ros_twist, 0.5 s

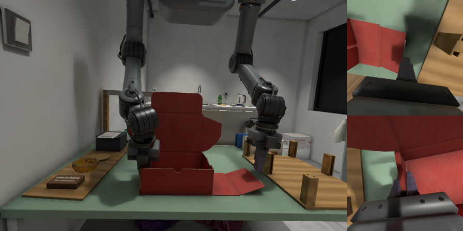R 240 -180 833, -44 -1 -90, 2 100 -2, 14. L 264 208 863, 0 -9 -100, 2 100 -9, 0. Base. Camera 833 -132 1100, -99 7 -12, 7 100 4

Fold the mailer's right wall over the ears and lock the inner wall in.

right_twist: {linear: {x: 0.000, y: 0.000, z: 0.000}, angular: {x: 0.00, y: 0.00, z: 0.00}}
right_gripper: {position: 0.009}
left_twist: {linear: {x: 0.002, y: -0.017, z: -0.066}, angular: {x: 0.00, y: 0.00, z: 0.00}}
left_gripper: {position: 0.000}
cmd_vel: {linear: {x: 0.000, y: 0.000}, angular: {z: 0.000}}
